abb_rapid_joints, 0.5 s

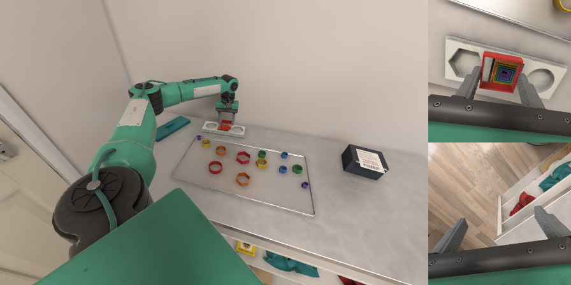R joints 146 80 -125 117 -73 104 -144, 430 -444 265, 0 0 -100, 0 100 0, 110. L joints 89 62 -93 71 91 -86 46, 645 556 72, -1 -1 -100, -60 80 0, 59. Torso joints 553. Base. Head 48 41. Camera 111 63 552, 51 56 -66, 74 -67 0
T_ROB_R: MoveAbsJ [146.1,79.9,-124.9,117.0,-72.6,104.2,-143.6], vmax, fine, tool0;
T_ROB_R: g_MoveTo 110.0;
T_ROB_L: MoveAbsJ [88.9,62.0,-93.0,70.8,91.2,-86.2,45.8], vmax, fine, tool0;
T_ROB_L: g_MoveTo 59.2;
Set_torso [552.8];
Set_base [0.0,0.0,0.0];
Set_head [47.9,40.8];

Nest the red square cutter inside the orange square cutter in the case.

T_ROB_L: MoveAbsJ [87.5,61.6,-92.6,66.8,90.8,-85.0,38.4], vmax, fine, tool0;
T_ROB_L: g_MoveTo 55.2;
Set_base [-0.1,-0.1,0.0];
Set_head [47.8,40.8];
